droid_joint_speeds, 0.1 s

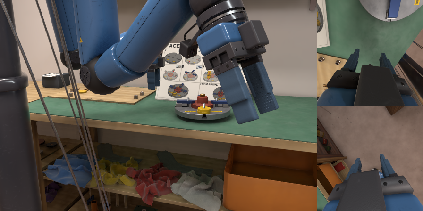R joints 72 -4 136 0 -104 0, 195 -574 226, 14 -43 -89, -95 -31 0, 57. L joints -4 1 112 0 -112 -39, 433 189 109, 2 -1 -100, -68 -73 -1, 62. Torso joints 801. Base. Camera -117 -852 337, 46 85 -26, 88 -48 -1

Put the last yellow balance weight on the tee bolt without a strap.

[0.01, 0.00, 0.01, 0.00, 0.00, 0.00, 0.39, 0.81, -0.25, 0.21, 0.01, 0.04, -0.15, 0.34, 0.000, 0.000, 0.000, 0.00]
